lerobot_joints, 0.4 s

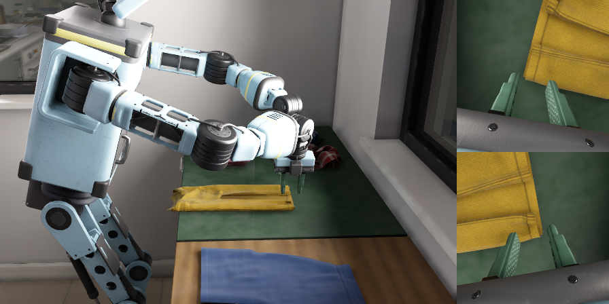R joints 85 19 -77 67 75 -82 -45, 571 -107 867, -1 14 -99, 100 0 -1, 39. L joints 97 7 -99 57 92 -70 -39, 574 16 874, 0 -14 -99, -100 -1 0, 37. Torso joints 475. Base. Camera 333 -1433 1533, 3 92 -38, 100 -4 0
{"right_j1.pos": 85.0, "right_j2.pos": 19.4, "right_j3.pos": -76.7, "right_j4.pos": 66.5, "right_j5.pos": 74.9, "right_j6.pos": -81.6, "right_j7.pos": -45.3, "right_grip.pos": 35, "left_j1.pos": 97.2, "left_j2.pos": 6.6, "left_j3.pos": -98.8, "left_j4.pos": 57.1, "left_j5.pos": 92.2, "left_j6.pos": -69.8, "left_j7.pos": -39.3, "left_grip.pos": 34, "t1.pos": 475.5, "forward.pos": 0.0, "left.pos": 0.0, "turn_left.pos": 0.0}

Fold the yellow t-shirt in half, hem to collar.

{"right_j1.pos": 84.4, "right_j2.pos": 18.7, "right_j3.pos": -76.8, "right_j4.pos": 65.0, "right_j5.pos": 74.5, "right_j6.pos": -80.7, "right_j7.pos": -46.1, "right_grip.pos": 35, "left_j1.pos": 96.1, "left_j2.pos": 6.1, "left_j3.pos": -98.9, "left_j4.pos": 55.6, "left_j5.pos": 91.7, "left_j6.pos": -69.1, "left_j7.pos": -40.1, "left_grip.pos": 34, "t1.pos": 475.4, "forward.pos": 0.1, "left.pos": 0.0, "turn_left.pos": 0.0}
